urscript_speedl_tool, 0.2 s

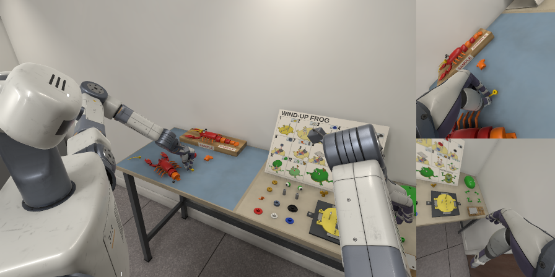R 313 396 364, 0 100 0, 96 0 29, 96, tips 15 -12 123, 21 106 124, 4 106 125, -13 107 122, -28 104 102. L -116 669 955, 0 100 0, -63 0 -78, 0, tips 15 -39 125, 17 -54 126, 6 -44 74, -10 -40 66, -22 -39 60. Base. Camera 685, -2 48 88, 100 3 0

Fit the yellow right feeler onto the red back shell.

speedl(in_tool([0.000, 0.000, 0.000, 0.00, 0.00, 0.00]), a=5) # right
rq_move(0) # right
set_thumb([0.000, 0.000, 0.000]) # right
set_index([0.000, 0.000, 0.000]) # right
set_middle([0.000, 0.000, 0.000]) # right
set_ring([0.000, 0.000, 0.000]) # right
set_little([0.000, 0.000, 0.000]) # right
speedl(in_tool([0.000, 0.000, 0.000, 0.00, 0.00, 0.00]), a=5) # left
rq_move(255) # left
set_thumb([0.000, -0.006, -0.003]) # left
set_index([0.000, 0.000, 0.000]) # left
set_middle([0.000, 0.000, -0.009]) # left
set_ring([0.001, 0.000, -0.008]) # left
set_little([0.001, 0.000, -0.006]) # left
set_base([0.000, 0.000, 0.00])
